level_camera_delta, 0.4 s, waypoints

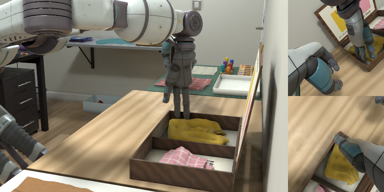R 97 319 1052, -18 68 -71, 24 74 63, 35, tips 73 128 91, 38 178 119, 6 189 126. L 121 263 1286, 0 100 -1, -85 0 53, 28, tips 22 -34 153, 30 -82 154, 5 -82 154. Base. Camera 438, 0 27 96, 100 0 0

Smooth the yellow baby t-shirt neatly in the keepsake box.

R500512500500500500500t500500500m500500500 L500500500500500500499t500500500i500500500m500500500 B500500500
